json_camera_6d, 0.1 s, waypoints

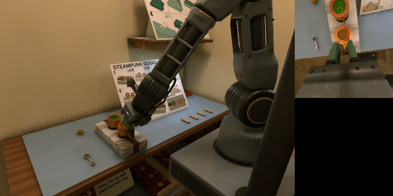R -58 85 655, -40 59 70, 76 -21 61, 25. Base. Camera 1291, 3 -93 -36
{"arm": {"position": [-0.058, 0.085, 0.655], "rotation": [-0.509, -0.777, 0.369, 0.764, -0.211, 0.609], "gripper": 0.025}, "base": [0.000, 0.000, 0.000]}

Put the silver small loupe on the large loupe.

{"arm": {"position": [-0.058, 0.072, 0.650], "rotation": [-0.509, -0.776, 0.372, 0.764, -0.209, 0.610], "gripper": 0.025}, "base": [0.000, 0.000, -0.001]}
